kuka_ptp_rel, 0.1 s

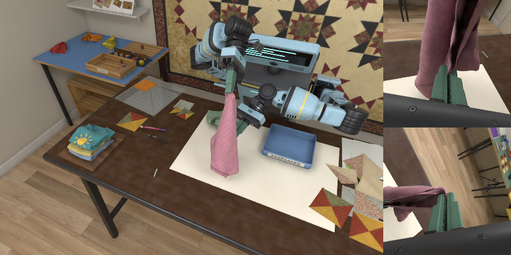R joints 156 12 -68 61 -102 92 -34, 616 -57 445, 73 20 -66, 69 -17 71, 3. L joints 141 20 -86 110 -126 75 76, 566 -32 214, 80 -31 -51, -37 -93 -2, 3. Torso joints 348. Base. Camera 1265 152 900, -65 -35 -68, -46 89 -1

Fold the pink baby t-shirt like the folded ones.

R: PTP_REL {A1 -0.05, A2 0.14, A3 0.00, A4 -0.05, A5 0.00, A6 -0.05, A7 -0.20}
R: GRIP(5.8)
L: PTP_REL {A1 0.00, A2 0.89, A3 0.26, A4 0.31, A5 0.41, A6 -0.57, A7 -0.91}
L: GRIP(0.0)
